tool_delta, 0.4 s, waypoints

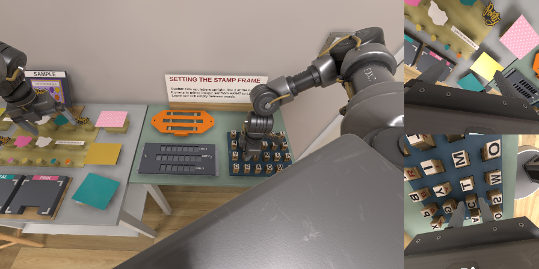R 184 673 368, 1 100 0, -3 0 -100, 33. L -517 512 388, 0 100 0, 92 0 39, 110. Base. Head -28 55. Camera 718, 0 82 57, 100 0 0

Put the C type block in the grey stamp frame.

R500500509500500500500 L500500500 B500500500
